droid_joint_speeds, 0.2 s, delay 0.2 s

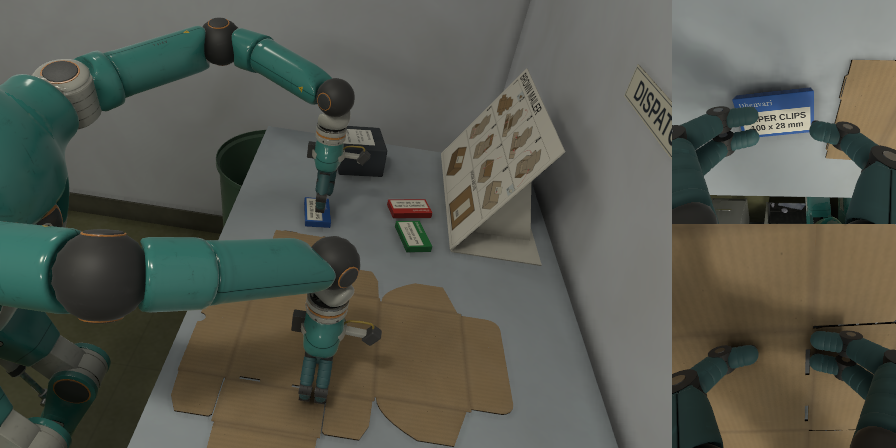R joints 132 47 -109 70 -64 71 -46, 629 -127 802, 0 1 -100, -1 -100 -1, 45, tips 0 -32 129, 12 31 130, -12 31 130. L joints 119 77 -86 86 -78 85 -54, 583 306 843, 0 -2 -100, 1 -100 2, 45, tips 0 32 129, 12 -30 131, -12 -30 131. Torso joints 335. Base. Camera 636 -742 1537, -1 81 -58, 99 10 12

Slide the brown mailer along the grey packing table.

[-0.02, -0.01, 0.00, 0.00, 0.00, -0.02, 0.00, 0.63, 0.000, 0.000, 0.000, 0.000, 0.000, 0.000, 0.000, 0.000, 0.000, 0.02, 0.02, -0.24, 0.05, 0.03, -0.22, -0.01, 0.64, 0.000, 0.000, 0.000, 0.000, 0.000, 0.000, 0.000, 0.000, 0.000, 0.007, 0.000, 0.000, 0.00]
